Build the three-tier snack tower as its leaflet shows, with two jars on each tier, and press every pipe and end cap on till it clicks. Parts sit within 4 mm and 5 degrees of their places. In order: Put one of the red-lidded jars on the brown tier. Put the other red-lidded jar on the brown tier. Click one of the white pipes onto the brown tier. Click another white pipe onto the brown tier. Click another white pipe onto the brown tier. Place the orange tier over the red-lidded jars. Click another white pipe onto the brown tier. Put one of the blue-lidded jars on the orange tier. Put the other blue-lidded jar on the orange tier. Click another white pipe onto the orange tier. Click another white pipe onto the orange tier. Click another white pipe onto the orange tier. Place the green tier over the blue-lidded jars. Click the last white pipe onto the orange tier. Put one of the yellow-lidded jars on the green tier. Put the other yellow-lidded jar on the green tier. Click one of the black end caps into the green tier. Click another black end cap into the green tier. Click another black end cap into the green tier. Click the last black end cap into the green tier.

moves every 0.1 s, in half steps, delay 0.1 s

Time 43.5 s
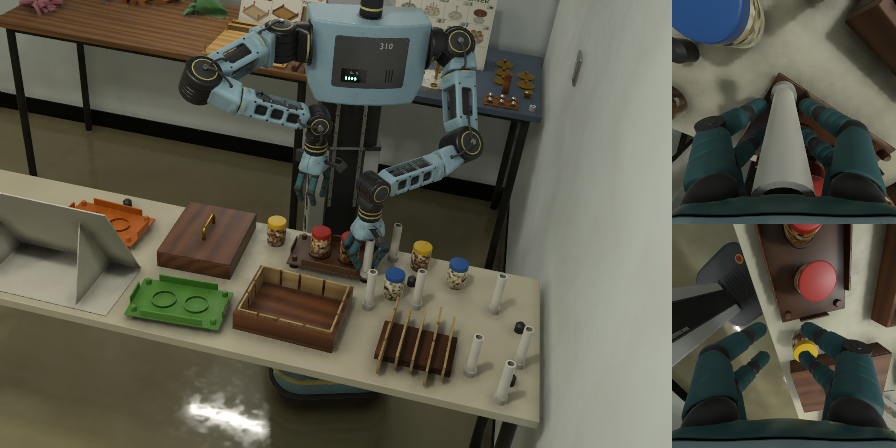C534 R511773680500600500457500410034t519474631i519525631m481525631r481475631e439695674 L549800648500600499406500466033t519524631i519475631m481476631r481524631e608736696

L500466503
L500436503t499500500
L500412503m500499500
L502388501
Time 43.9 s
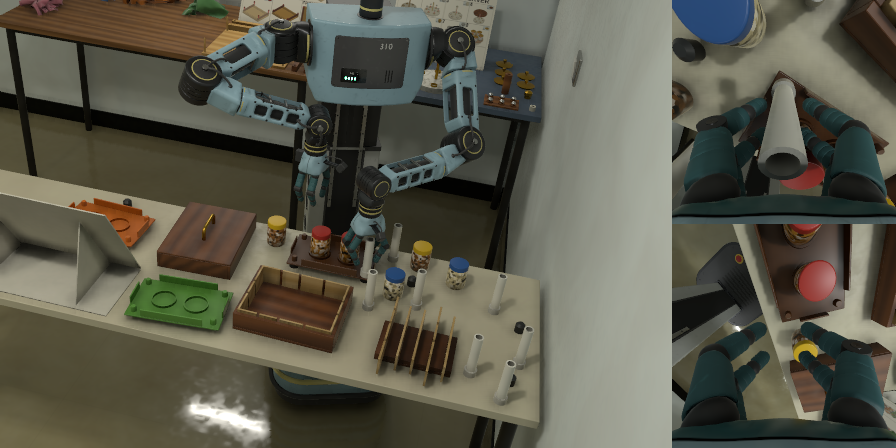C534 R511773680500600500457500410034t519474631i519525631m481525631r481475631e439695674 L549793648500600499406500466036t518527632i519475631m481476631r481524631e610735695

R503498502 L504378501e519458467
R513494499500494500500 L521378495e528450463
R529490496500488500500 L544390489e547440464
R557488489500480500500 L578420479503492500500e563448480
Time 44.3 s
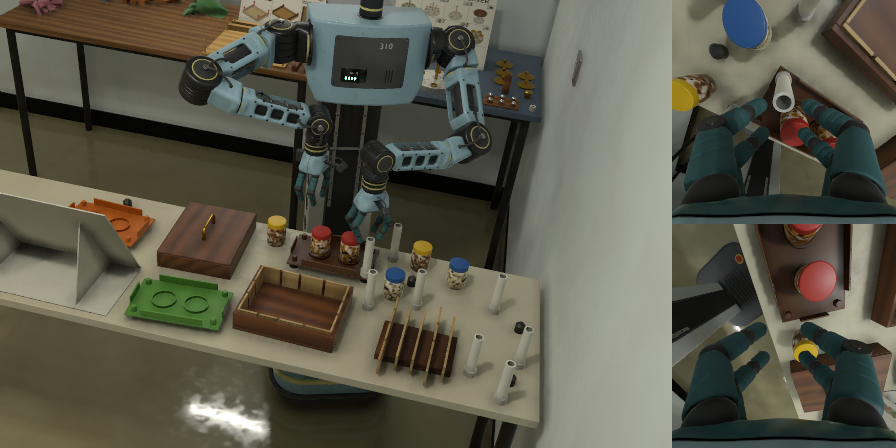C534 R512773680500600500458500409034t519474631i519525631m481525631r481475631e440695674 L549776648500600498406499466035t518526631i519475631m481475631r481524631e613730691

R582490484500476500500 L607448470503484500500e574462498
R605494479500472500500 L623476464502476501500e575478516
R618496478500472500500 L630490461500470500500
R625498475498472499500 L630500461500464500500
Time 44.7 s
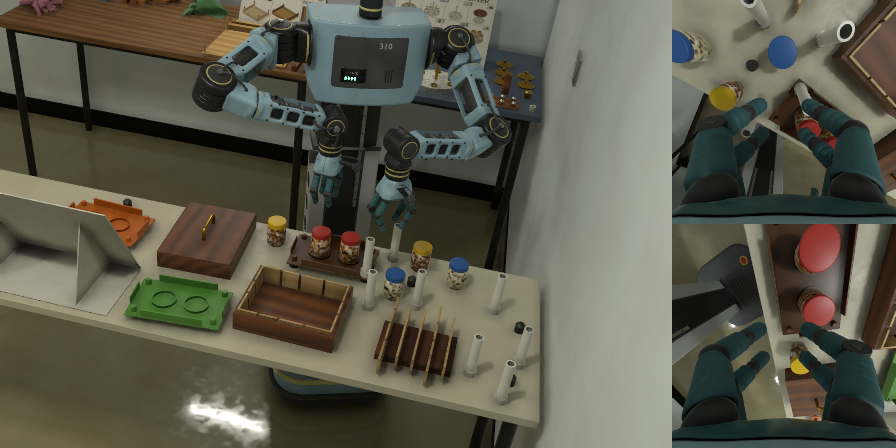C534 R523772677500600500469500405034t519474631i519525631m481525631r481475631e451695666 L564766643500600499409500459035t518526631i519475631m481475631r481524631e624723690

R626500476498470499500 L630506461500462500500
R626504476500470497500e620508474 L628510463501462498500
R624506477500470497500 L628512463501462498500
R618508478500470497500 L628514460500462500500
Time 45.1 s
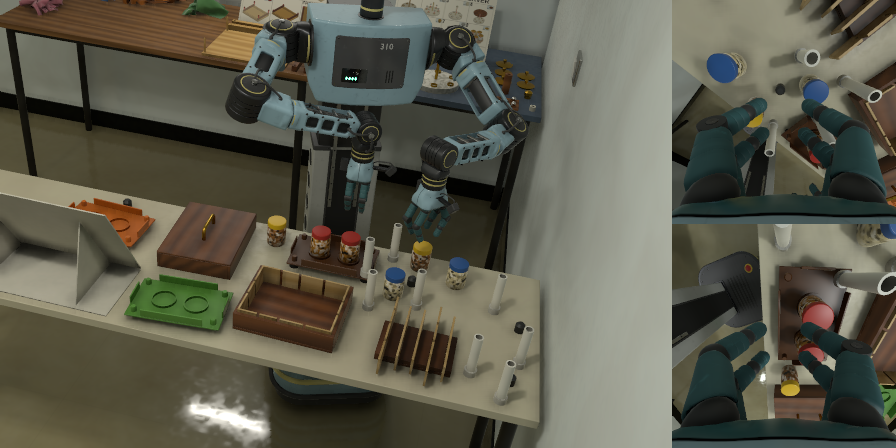C534 R544772673499600500486500401034t519474631i519525631m481525631r481475631e472697660 L585767637500600499419499442035t518526631i519475631m481475631r481524631e635721695

R607510480500472497500 L628516460498462499500
R583514482500474497500 L627518462498462499500
R558516487498480499500 L623520464498462499500
R532512493497486498500 L617520465498462499500
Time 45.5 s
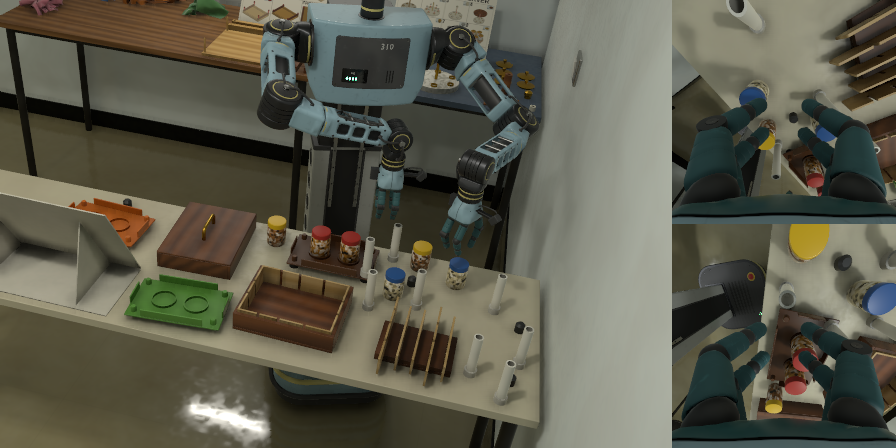C534 R562774669499600501502501400034t519474631i519525631m481525631r481475631e489699659 L607770630500600500433500425035t518526631i519475631m481475631r481524631e641719699

L605522469498464499500
L583520475500468497500
L559518482500474497500
L531512490500482497500
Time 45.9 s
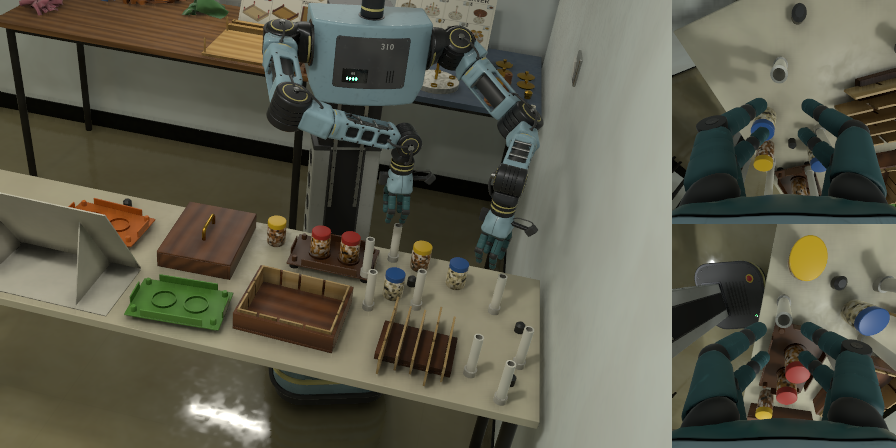C534 R567775668500600500508500400034t519474631i519525631m481525631r481475631e493700660 L625773624499600500450500413035t518526631i519475631m481475631r481524631e643717699

hold
hold
hold
hold
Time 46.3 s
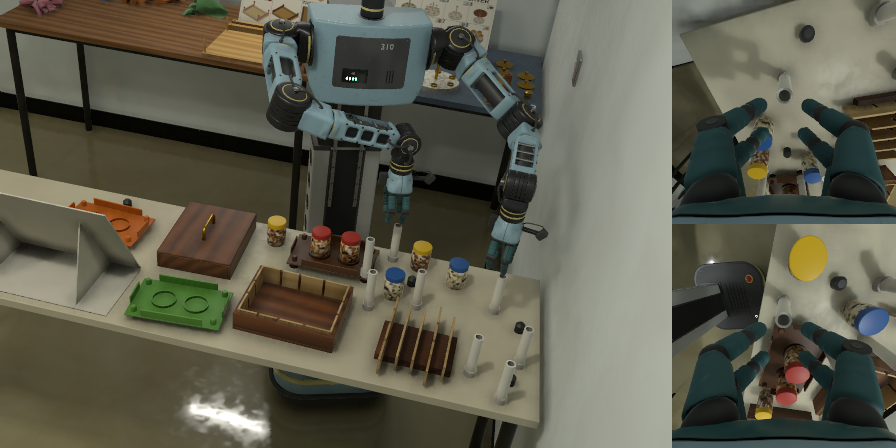C534 R566775668500600500508500400034t519474631i519525631m481525631r481475631e493700660 L629775623500600500458500409035t518526631i519475631m481475631r481524631e643717699

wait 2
R494498501 L496498502
L493498503
hold
R496500502 L496498502
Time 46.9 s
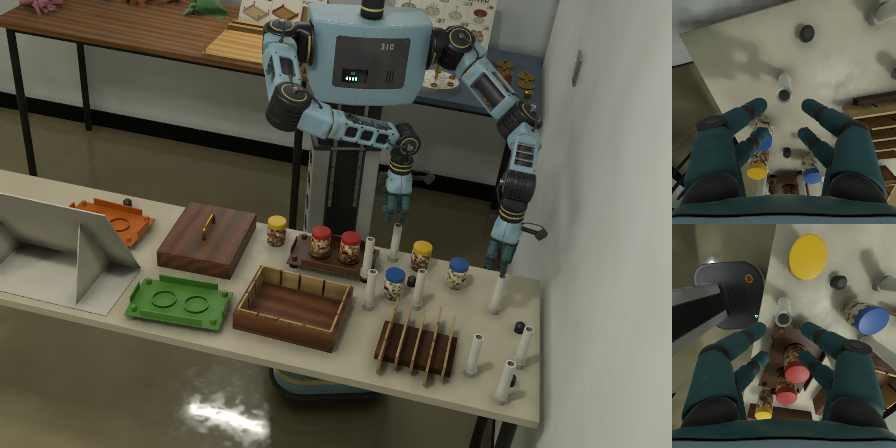C534 R566775668500600500508500400034t519474631i519525631m481525631r481475631e492700660 L629775623500600500457500410035t518526631i519475631m481475631r481524631e643717699

hold
hold
R496510502 L496508502499500502500
R495522504 L495522504
R495544504 L495544504
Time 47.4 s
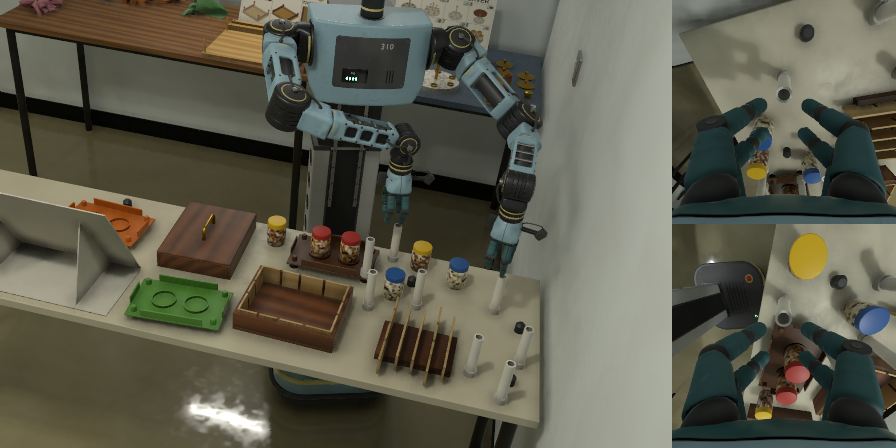C534 R566776668500600500508500400034t519474631i519525631m481525631r481475631e492701660 L629776623500600500457500410035t518526631i519475631m481475631r481524631e643717699

R496564502e509528509 L496562502
R496584502500500500500e514538512 L497582500
R496596502e516544516 L497594500
R497596500e516548519 L498596503
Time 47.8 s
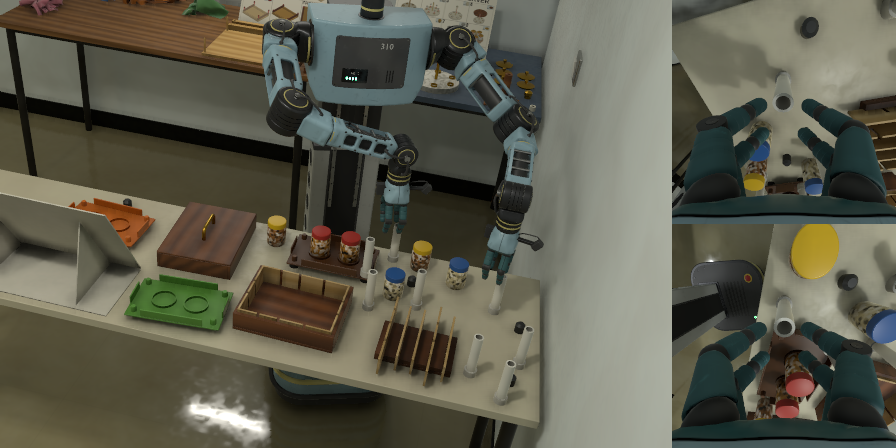C534 R566785668500600500508500400034t519474631i519525631m481525631r481475631e494705661 L629785623499600500457500410035t518526631i519475631m481475631r481524631e640720698

R498586503e516544519 L498584503
R496568502 L498566503
R498548503t500507500i500494500m500494500r500507500 L498548503t500493499i500507499m500505500r500495500
R499530502t500503499i500498499m500498499r500503499 L498530503t500497499i500503499m500501500r500499500
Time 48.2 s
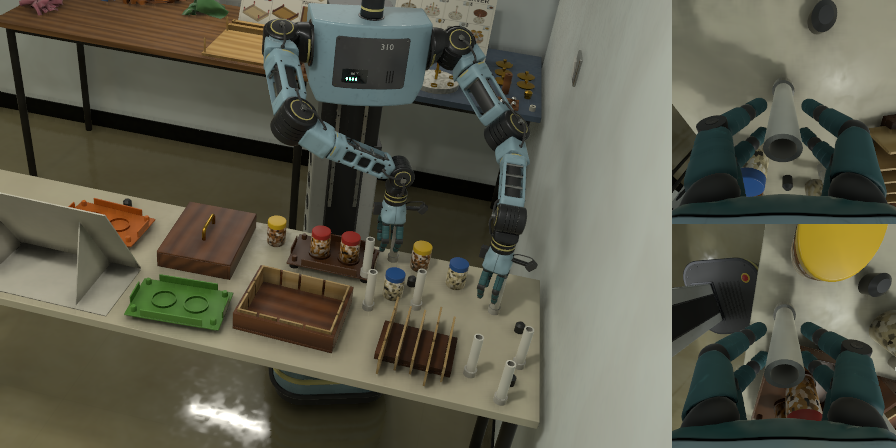C534 R565801668499600500508501400034t519475631i519525631m481525631r481475631e497713665 L629801623499600500457500409035t518526631i519475631m481475631r481524631e634724697

R499518502t500506498i500492498m500492498r500508498 L496518502t500495499i500508498m500507499r500493499
R496510502t500508497i500487496m500487496r500513496 L499508502t500496500i500505500m500504500r500496500
Rt500510497i500485495m500485495r500515495 L499504502500500500500
Ri500489496 Lt500496501i500503501m500503501r500497501
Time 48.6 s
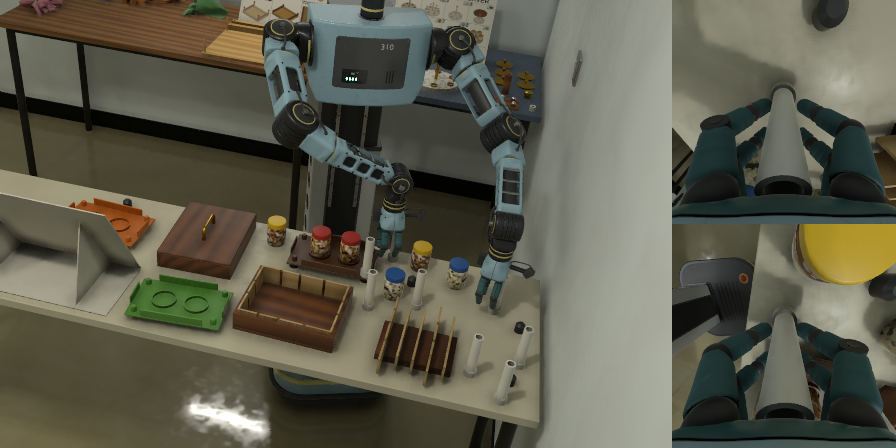C534 R566804668500600500508500400020t519482630i519518629m481517629r481483630e497714665 L628804623500600500457500410022t518520630i519481630m481480630r481519630e633725696

R499500502t500506499i500491498m500495499r500505499 Lt500496500i500504500m500504500r500496500
Rt500503500i500496500m500503502r500497502 Lt500501500i500499500m500504500r500496500
Rt500502500i500497500m500506503r500494503 Lt500497499i500504499m500503499r500497499
Ri500496499m500504502r500496502 Lt500493497i500510496m500507497r500493497
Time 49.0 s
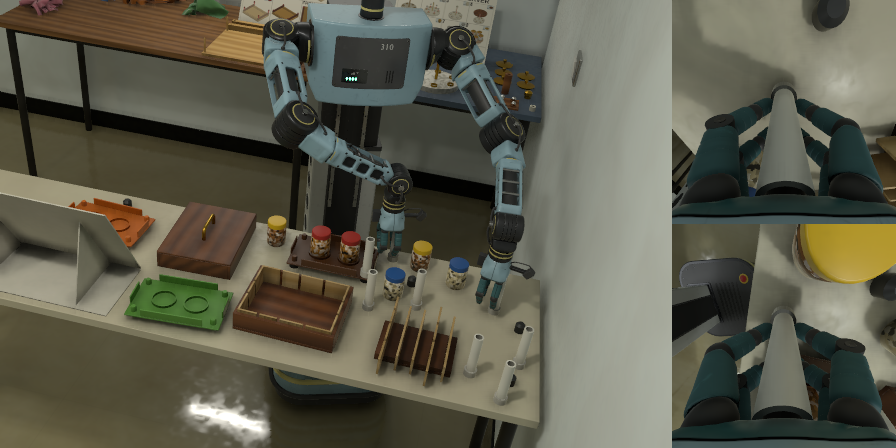C534 R565804668500600500508500400017t519483630i519517630m481508627r481492627e497714666 L628804623499600500457500410019t518518631i519482631m481484631r481515631e632725696

Rt500504499i500494498m500501500r500499500 Lt500490496i500516494m500512495r500488495
R497492500t500505499i500492498m500497499r500503499 L498488503
R497478500t500506498i500490497m500495498r500505498 L498474503t500491497
R497454500t500505498i500492497m500497499r500503499 L499448502i500515494
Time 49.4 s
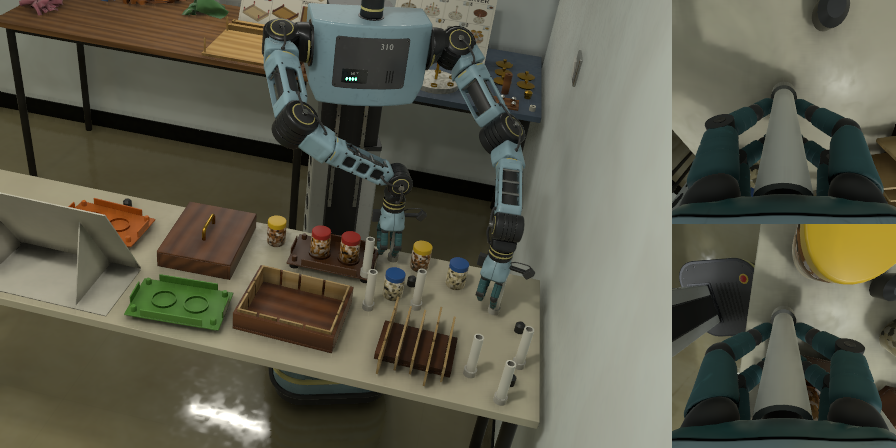C534 R565804668500600500508500400017t519483630i519517630m481511628r481490628e497714665 L628804623499600500457500410016t518516630i519483631m481493627r481506627e633725696

R499428502t500502499i500497499m500503501r500496501 L499422502
R496404502e480450479 L495396507500498500500
R490388500500502500500t500503499i500495498m500503501r500497501e474440477 L492380519500492500500e542478520
R475382497500506500500t500504499i500493498m500499500r500501500e458434476 L482378536500484500500
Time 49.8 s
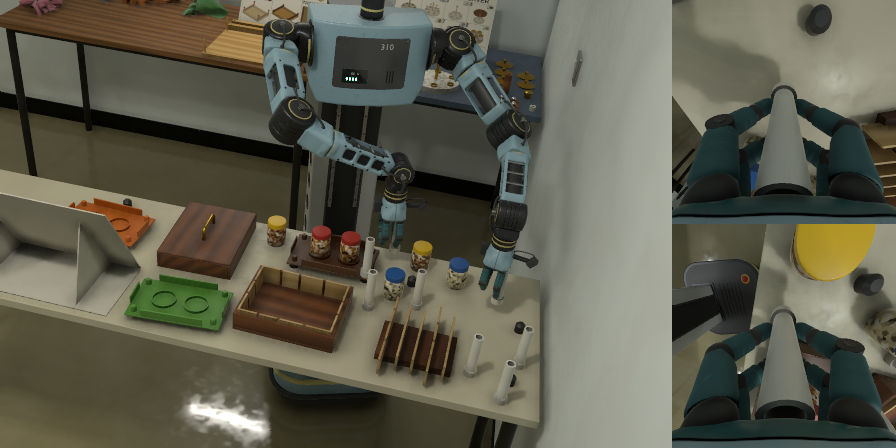C534 R565794668500600500508500400018t519483630i519517630m481511628r481489628e495709663 L628793623500600499457499409016t518516630i519484631m481493627r481506627e638722698

R453388494502508501500t500505499i500491497m500497499r500504499 L467386558502476501500
R429402490502510501500t500506498i500490496m500495498r500505498 L452402576503470500500
R407420483502510501500t500507498i500489496m500495498r500505498 L435418589504468501500
R390440479502510501500t500508497i500489496r500504498 L423434595504466501500
